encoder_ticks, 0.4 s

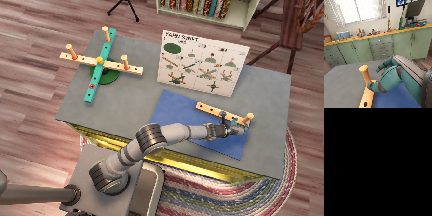R joints 43 45 -10 91 19 -17 60, 464 -501 122, 78 -25 -57, -31 -95 0, 22, tips 13 15 104, 13 63 106, 5 36 62. Torso joints 491. Base. Camera 44 -230 1184, 34 10 -94, 27 -96 0
2540,2558,1933,3079,2266,1849,2731,22,13,15,104,13,63,106,5,36,62,491,0,0,2048

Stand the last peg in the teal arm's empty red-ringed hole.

2544,2612,1917,3006,2288,1873,2726,22,14,16,104,13,63,106,5,36,61,491,0,0,2048
